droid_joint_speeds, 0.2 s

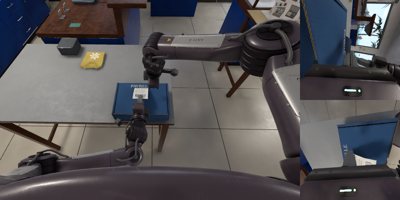R joints 93 8 -113 74 -62 -6 67, 585 -17 154, 28 0 -96, -96 1 -28, 0. L joints 20 24 -84 94 71 -30 -67, 511 47 134, 98 -2 -22, 22 -1 98, 0. Torso joints 843. Base. Head 0 57. Camera 126 0 720, 54 0 -84, 0 -100 0

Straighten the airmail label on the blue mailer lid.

[-0.05, -0.15, 0.00, -0.19, 0.00, 0.03, -0.03, 1.00, 0.00, -0.02, 0.01, -0.06, -0.03, 0.02, 0.05, 1.00, 0.000, 0.000, 0.000, 0.00, 0.00, 0.00]
